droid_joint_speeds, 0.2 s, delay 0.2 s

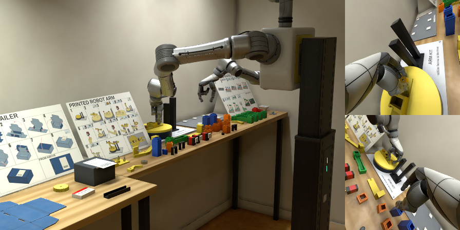R joints 38 42 -54 134 29 -85 53, 528 -86 192, 0 0 -100, 89 45 0, 20, tips 14 25 134, 17 76 135, 7 47 80, -11 43 71. L joints 73 48 -99 92 66 -22 23, 699 129 88, 0 0 -100, -62 78 0, 18, tips 16 -34 133, 25 -67 134, 6 -69 134, -11 -46 61. Torso joints 810. Base. Camera -759 2057 604, 57 -80 -20, -82 -58 0

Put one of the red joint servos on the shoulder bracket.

[-0.01, 0.01, 0.00, 0.01, -0.01, 0.01, 0.00, 0.81, 0.000, 0.000, 0.000, 0.000, 0.000, 0.000, 0.000, 0.000, 0.000, 0.000, 0.000, 0.000, 0.10, 0.03, -0.38, 0.18, -1.03, 0.34, 1.39, 0.81, 0.000, 0.008, 0.000, 0.000, -0.005, 0.000, -0.001, -0.005, 0.000, 0.000, 0.005, 0.000, 0.005, 0.000, 0.000, 0.00]
